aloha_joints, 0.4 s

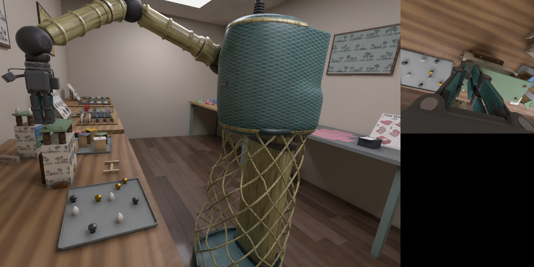R joints 115 12 43 79 -52 -60 47, 866 -25 245, 0 0 -100, -3 -100 1, 13. Torso joints 804. Base. Camera 719 800 394, -45 -86 -25, -89 45 6
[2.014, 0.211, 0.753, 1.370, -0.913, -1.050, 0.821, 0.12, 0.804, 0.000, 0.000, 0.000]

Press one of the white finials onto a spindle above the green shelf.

[2.001, 0.204, 0.743, 1.370, -0.916, -1.032, 0.824, 0.00, 0.804, 0.000, 0.000, 0.000]
